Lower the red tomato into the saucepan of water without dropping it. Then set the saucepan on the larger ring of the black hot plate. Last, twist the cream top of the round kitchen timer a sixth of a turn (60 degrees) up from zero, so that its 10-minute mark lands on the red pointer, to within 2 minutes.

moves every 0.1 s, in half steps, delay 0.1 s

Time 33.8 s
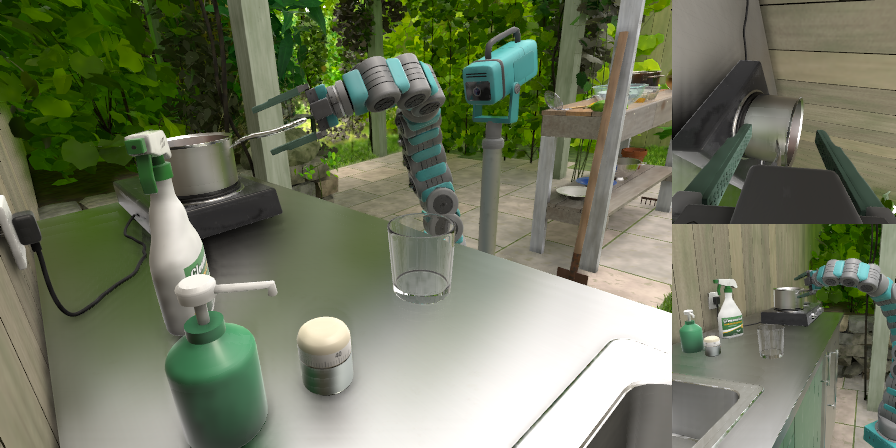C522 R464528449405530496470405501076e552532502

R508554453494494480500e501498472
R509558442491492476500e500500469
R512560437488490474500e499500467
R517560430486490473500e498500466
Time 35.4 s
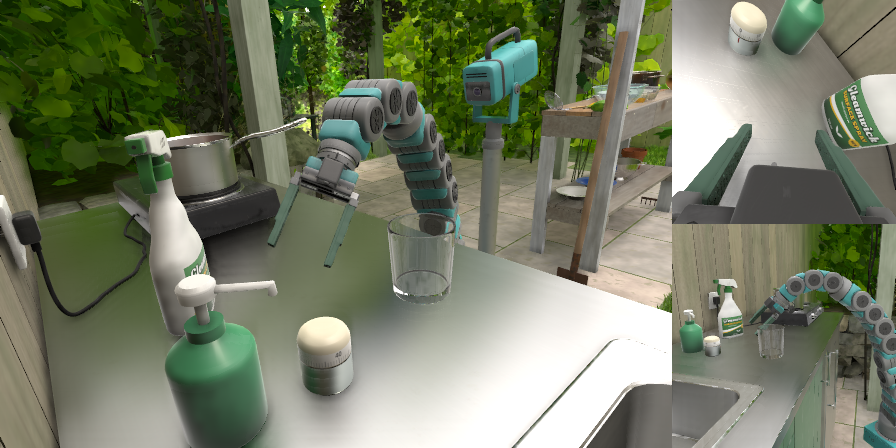C522 R485563376462569438408463515076e542537468

R521480424471486478500
R518474432472488481500
R517472442474488482500
R512470449475490483500e470514484
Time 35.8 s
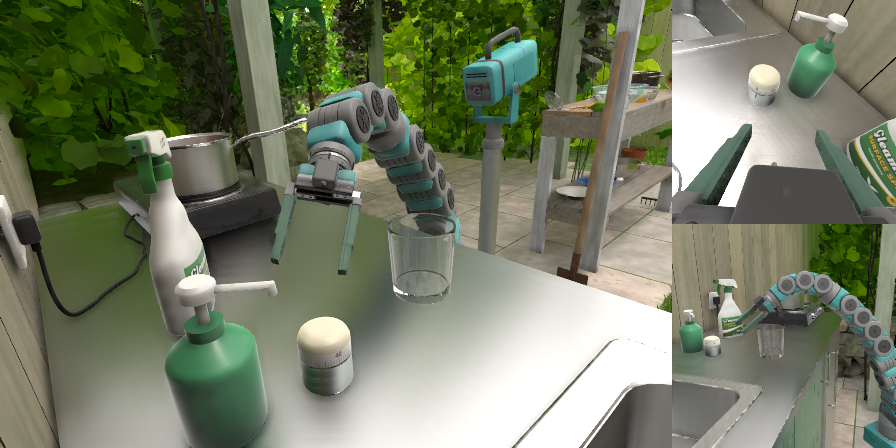C522 R490558358482559421402484511076e532543460

R510472457477492484500e473506491
R505474468481492486500
R507478469481492486500
R503484476486494489500
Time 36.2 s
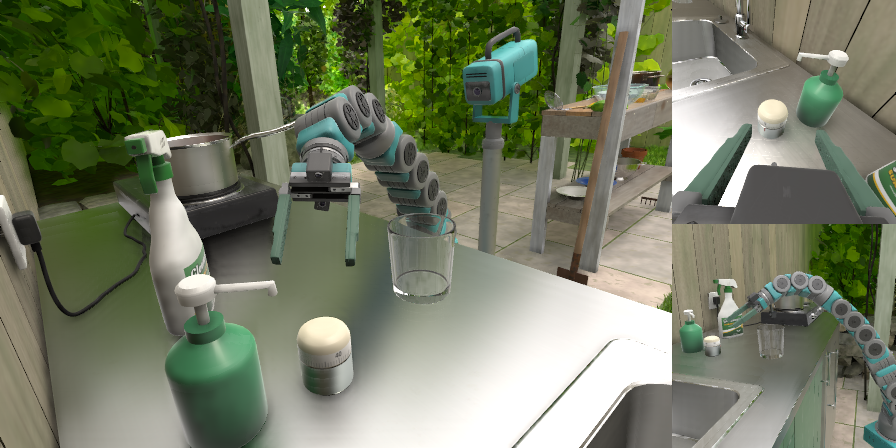C522 R492552350492549413400496507076e527545457

R506484487490494494500
R501490494493496496500
R502492497
hold
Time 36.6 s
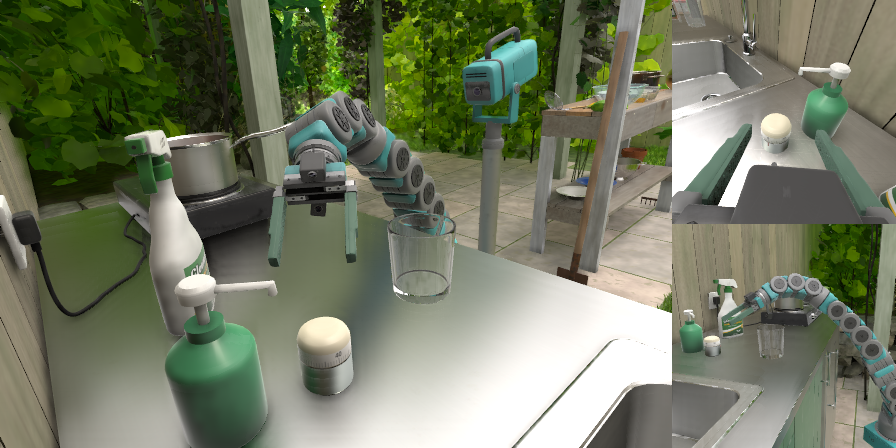C522 R492550348496545411400500504076e525546456

hold
hold
R502498504
R501498503
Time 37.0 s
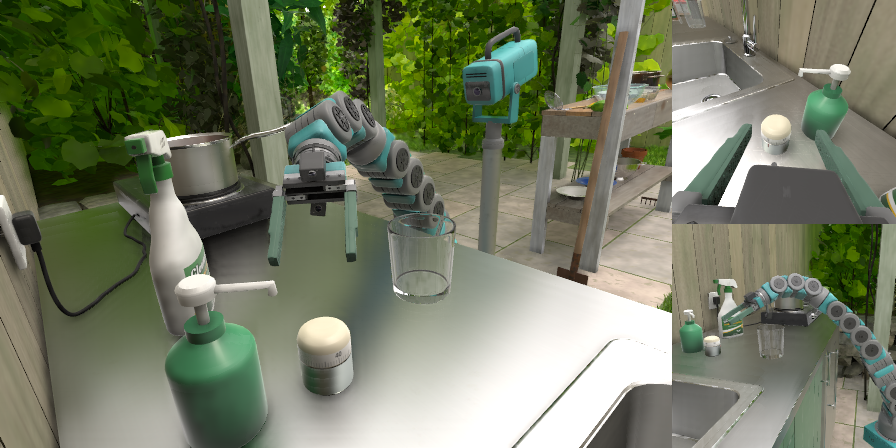C522 R492550347496544411400500504076e524547456

R502504497498500499500
R503512488
R506526475500498500500
R507540462500496500500
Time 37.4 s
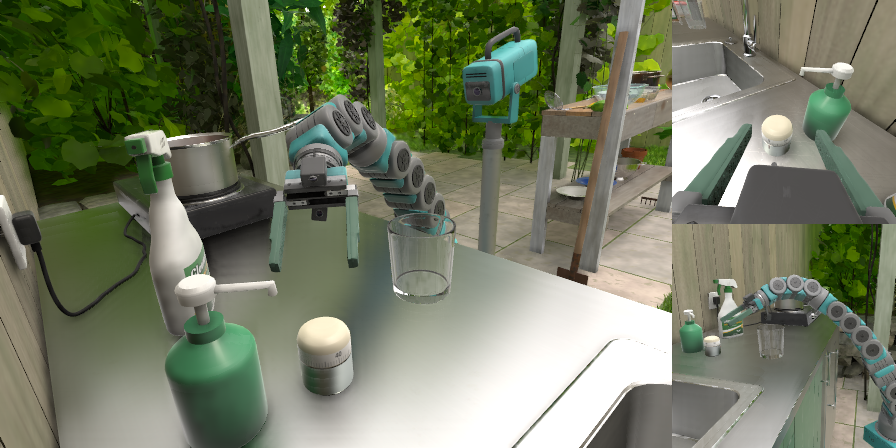C522 R493553345497544410400500504076e525547454

R508544453500494500500
R508538453499494502500
R504530458499496502500
R502524466500498500500
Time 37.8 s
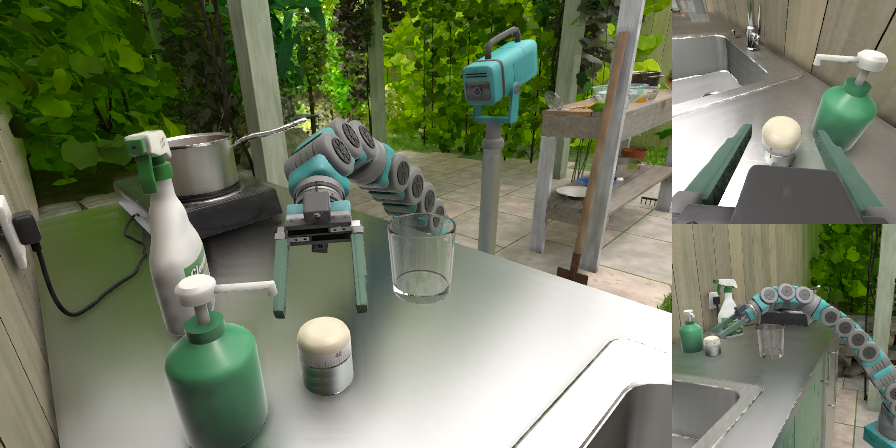C522 R494561335500544410400500500076e523552448

R501518472500498500500
R501510479
R502504489
hold
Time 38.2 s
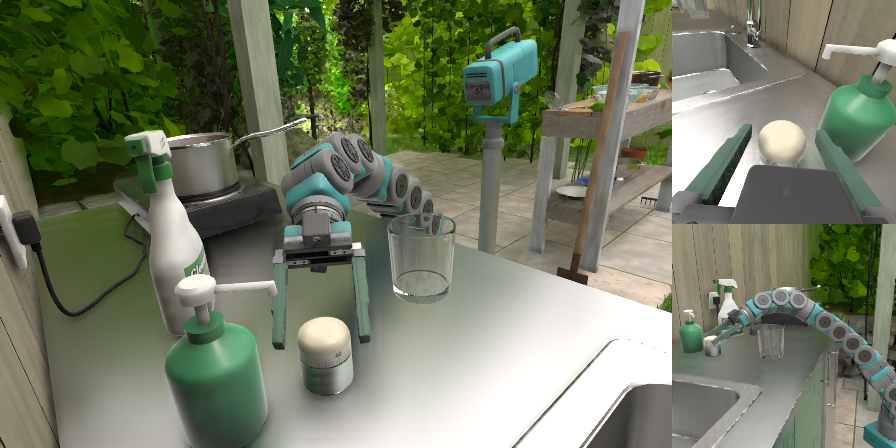C522 R494565329501544410400500499076e521556442

hold
hold
hold
R500498500500498500500
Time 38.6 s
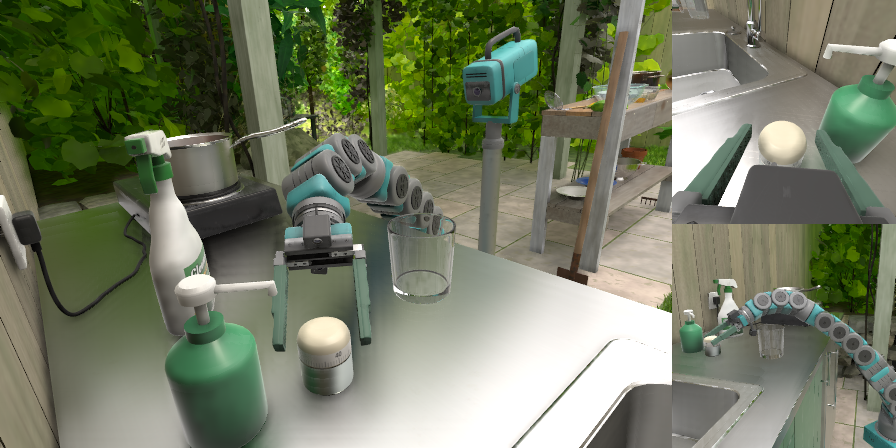C522 R494565329501544410400500499076e521556442

R500496500500498500460
R501498503500500500460
R500504500500500500460
hold
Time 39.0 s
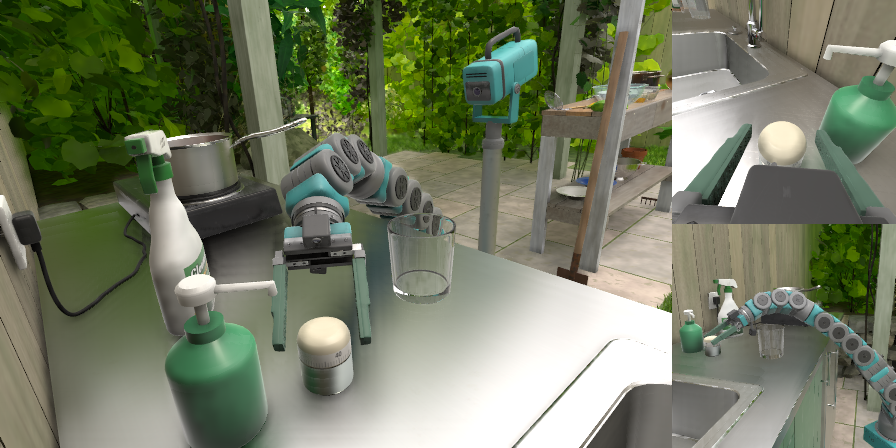C522 R494565329502544410400500498076e521557442

R501496503500500500460
R501496503500500500460
R501496503498500499490
R501498503498500499490
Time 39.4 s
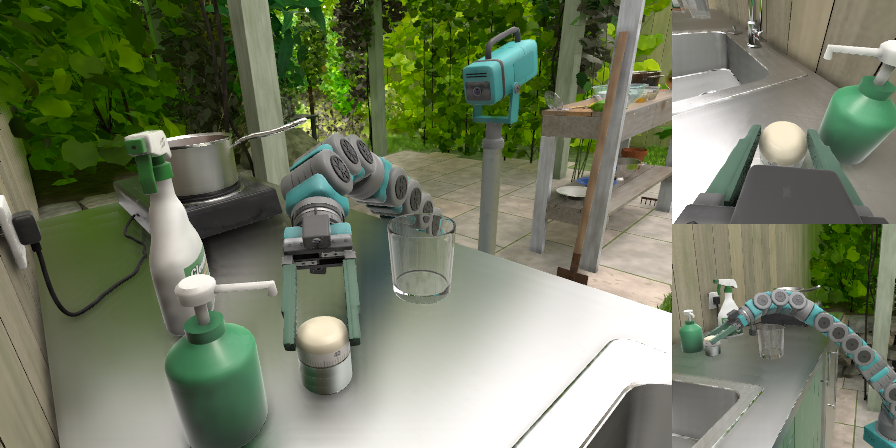C522 R494565329502544410400500498054e521557442

R501498503500500500490
R500502500
R501508498
R501512498
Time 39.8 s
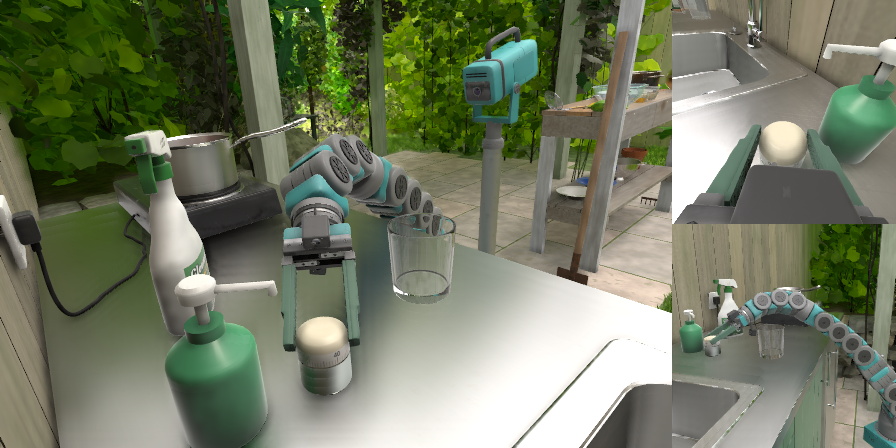C522 R494565329502544410400500498054e521557442

R501516498500502500500
R499516497500508500500
R499516497503512499500
R499516497503514499500
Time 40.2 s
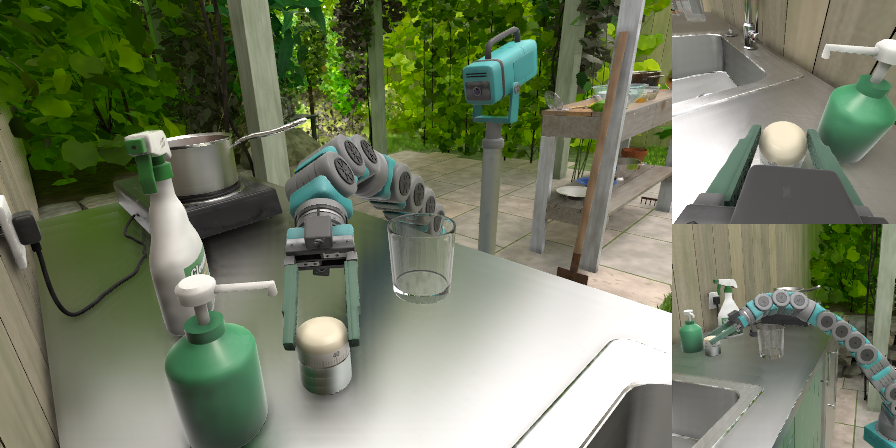C522 R494565329497543410400500503054e524555443

R499516497503518499500
R499516497503518499500
R499516497503518499500
R497516498503518499500
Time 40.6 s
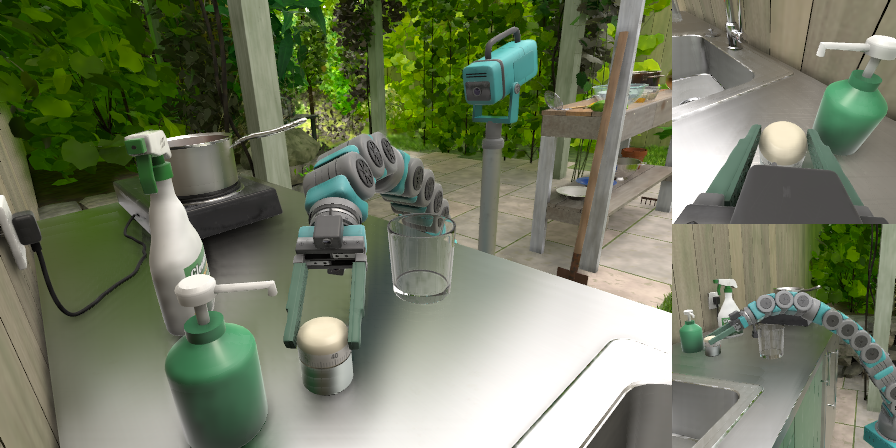C522 R494565329487543411401500515054e529553443

R497516498503518499500
R498516499503518499500
R498516499503518499500
R498516499503516499500
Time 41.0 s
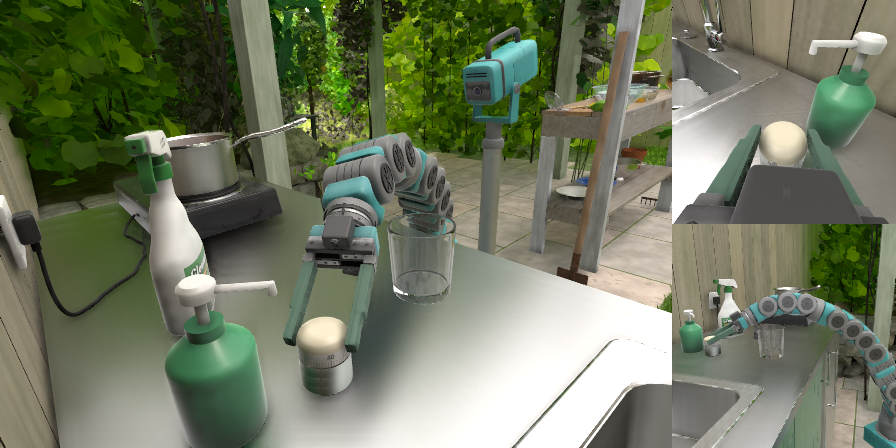C522 R493565329474543413404500528054e536552443

R498516496503512499500
hold
hold
R498516499
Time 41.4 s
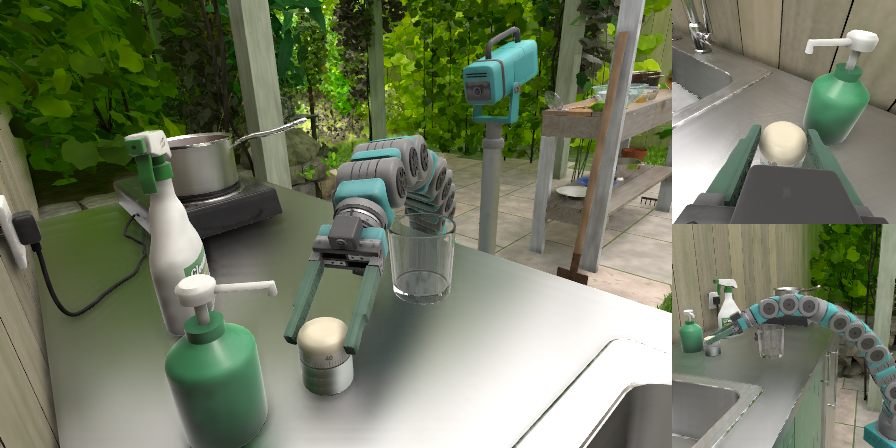C522 R493565329468543415406500535054e540552442

hold
R498514499
R498510499
R499506502
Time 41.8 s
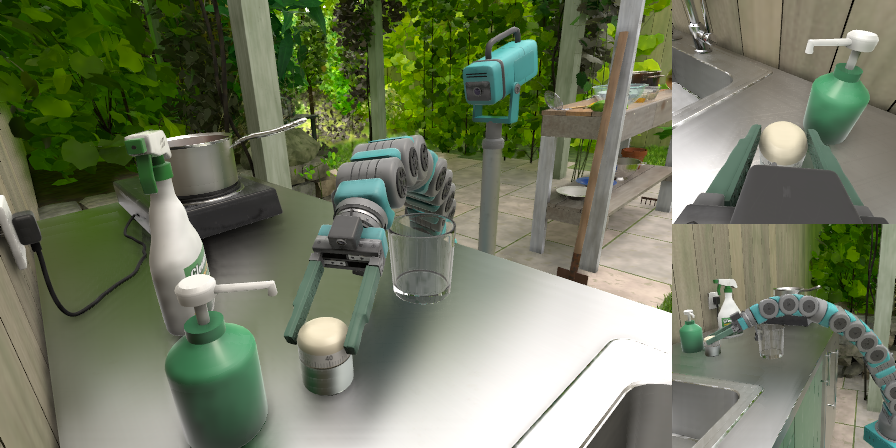C522 R493565329469543415406500535054e540552442

R499502502
R501500503503500499517
hold
hold
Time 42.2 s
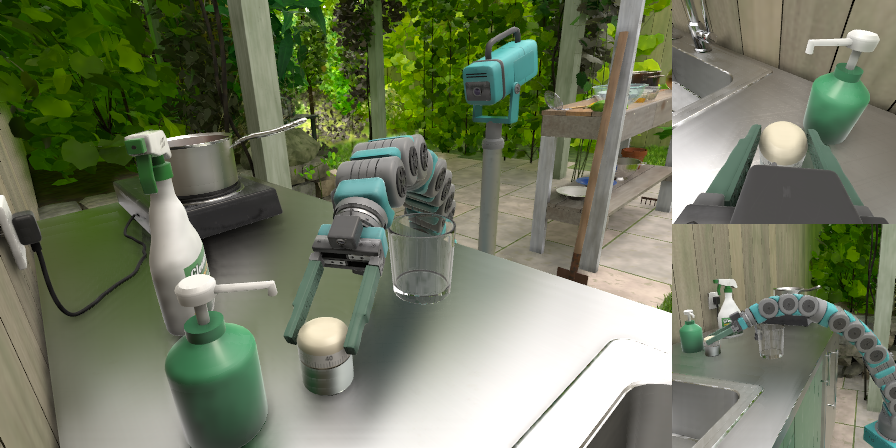C522 R493565329469543415406500535054e540552442

hold
hold
hold
R499496502500498500500
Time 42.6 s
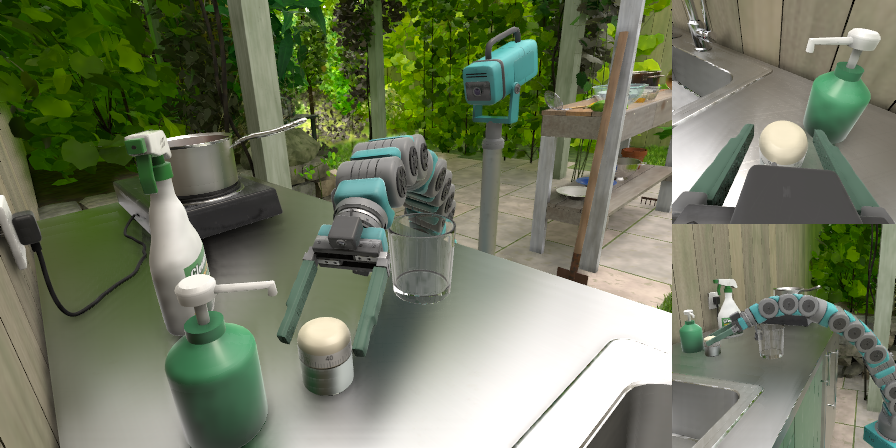C522 R493565329469544416406500535071e540552442

R499496502500492500500
R502496501500484500500
R503496502498474499500
R503498502500468500500
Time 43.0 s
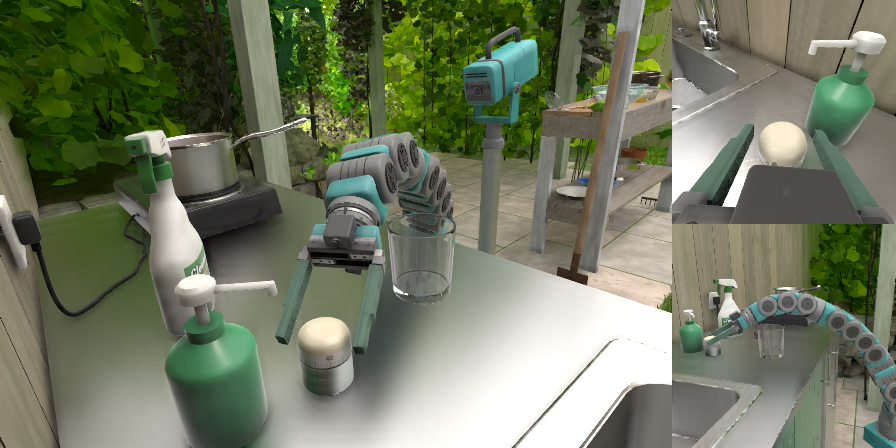C522 R493565329479544413403500524071e535552443

R503498502500466500500
R503498499500468500500
R502502501501474498500
R502498501500484500500
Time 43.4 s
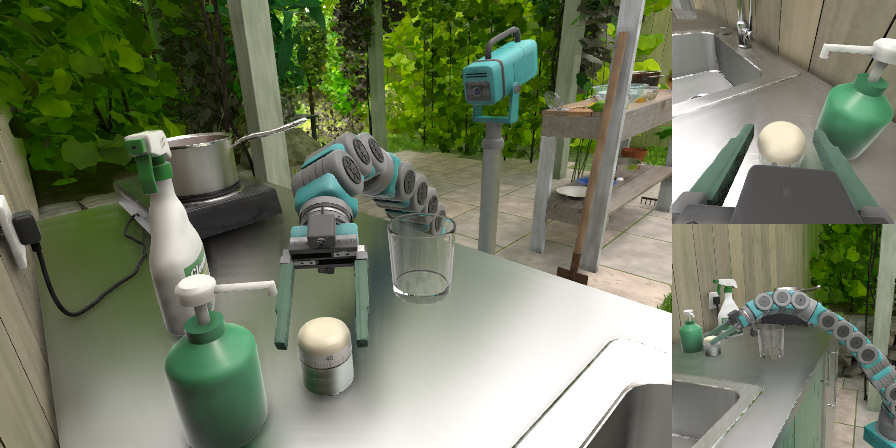C522 R494565329497544410400500503071e525555443

R502498504500492500500
hold
hold
hold
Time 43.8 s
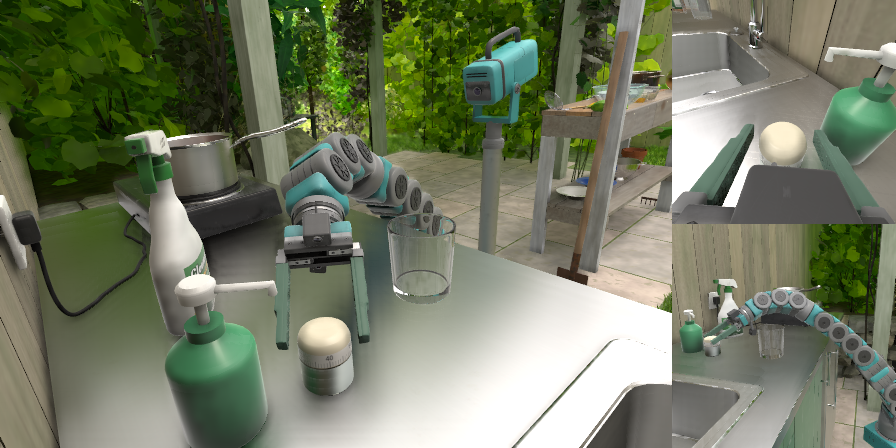C522 R494565329502544410400500497071e521557441

R497502501500500500460
R497502501500500500460
R497502501501502498460
hold
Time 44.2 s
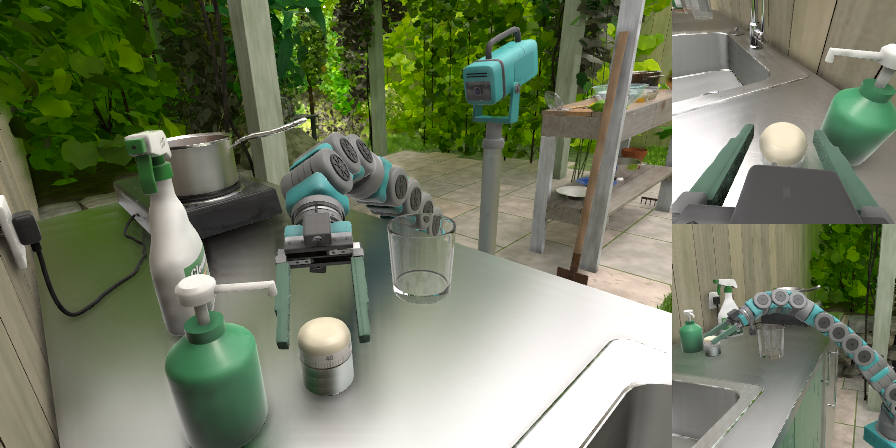C522 R494564329502544410400499497071e521557441

R497504501500500500460
R498504499500500500460
R497504501500500500490
R498504499500500500490
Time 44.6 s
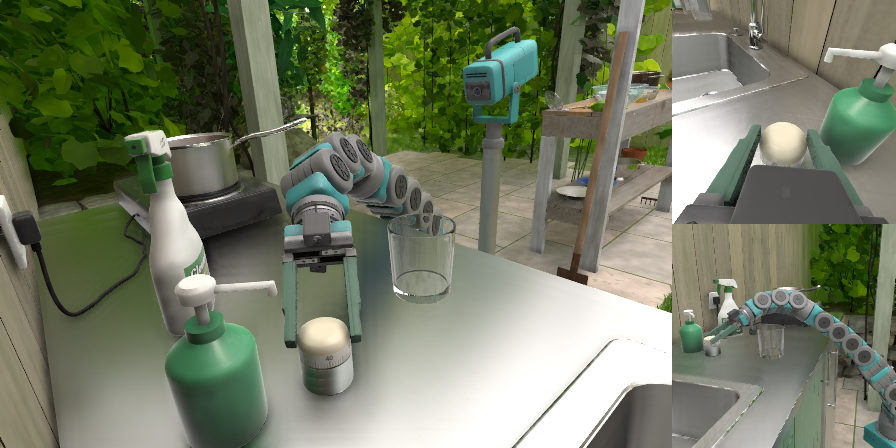C522 R494564329502544410400500497054e521557441

R497506501501502498490
R497510498
R497514498
R498518496
